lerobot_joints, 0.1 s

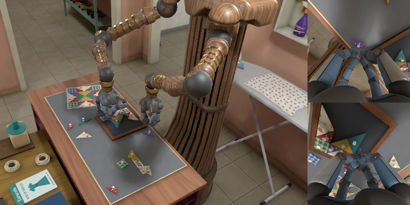R joints 31 62 -95 105 62 -93 87, 587 -20 951, -1 0 -100, 98 -21 -1, 5, tips 0 -13 178, 13 0 178, 0 12 178, -12 0 178. L joints 43 94 -126 138 63 -64 -68, 412 159 967, 1 0 -100, 98 21 1, 17, tips 0 18 178, 18 0 179, 0 -19 178, -18 0 179. Torso joints 469. Base. Camera 1103 1229 2078, -44 -66 -61, -86 51 6
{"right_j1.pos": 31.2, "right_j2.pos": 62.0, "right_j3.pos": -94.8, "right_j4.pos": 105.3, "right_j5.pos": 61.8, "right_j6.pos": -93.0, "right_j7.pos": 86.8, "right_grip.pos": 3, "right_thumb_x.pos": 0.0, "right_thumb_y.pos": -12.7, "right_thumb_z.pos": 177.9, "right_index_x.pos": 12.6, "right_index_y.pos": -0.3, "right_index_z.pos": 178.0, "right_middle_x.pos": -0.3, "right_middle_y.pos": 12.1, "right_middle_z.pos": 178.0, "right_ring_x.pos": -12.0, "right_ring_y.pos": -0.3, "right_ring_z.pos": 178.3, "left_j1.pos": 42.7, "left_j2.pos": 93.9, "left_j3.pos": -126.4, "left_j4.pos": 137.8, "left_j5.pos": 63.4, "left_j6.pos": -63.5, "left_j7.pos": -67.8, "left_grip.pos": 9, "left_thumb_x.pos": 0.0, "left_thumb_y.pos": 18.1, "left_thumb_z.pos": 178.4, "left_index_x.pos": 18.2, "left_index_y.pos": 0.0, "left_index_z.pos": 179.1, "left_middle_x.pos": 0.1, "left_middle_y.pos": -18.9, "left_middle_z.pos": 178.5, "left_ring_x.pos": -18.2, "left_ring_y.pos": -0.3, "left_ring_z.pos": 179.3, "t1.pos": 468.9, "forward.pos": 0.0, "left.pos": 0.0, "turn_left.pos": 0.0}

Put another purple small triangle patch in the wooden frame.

{"right_j1.pos": 31.3, "right_j2.pos": 61.1, "right_j3.pos": -95.5, "right_j4.pos": 104.3, "right_j5.pos": 60.7, "right_j6.pos": -92.1, "right_j7.pos": 86.2, "right_grip.pos": 0, "right_thumb_x.pos": 0.0, "right_thumb_y.pos": -3.2, "right_thumb_z.pos": 171.9, "right_index_x.pos": -2.7, "right_index_y.pos": -0.1, "right_index_z.pos": 168.6, "right_middle_x.pos": -0.2, "right_middle_y.pos": -2.9, "right_middle_z.pos": 168.5, "right_ring_x.pos": 3.8, "right_ring_y.pos": -0.1, "right_ring_z.pos": 169.3, "left_j1.pos": 43.2, "left_j2.pos": 93.1, "left_j3.pos": -127.9, "left_j4.pos": 136.3, "left_j5.pos": 62.1, "left_j6.pos": -62.5, "left_j7.pos": -69.3, "left_grip.pos": 9, "left_thumb_x.pos": 0.0, "left_thumb_y.pos": 17.5, "left_thumb_z.pos": 178.5, "left_index_x.pos": 17.8, "left_index_y.pos": 0.0, "left_index_z.pos": 178.7, "left_middle_x.pos": 0.1, "left_middle_y.pos": -18.2, "left_middle_z.pos": 178.6, "left_ring_x.pos": -18.1, "left_ring_y.pos": -0.4, "left_ring_z.pos": 179.3, "t1.pos": 468.9, "forward.pos": 0.0, "left.pos": 0.0, "turn_left.pos": 0.0}
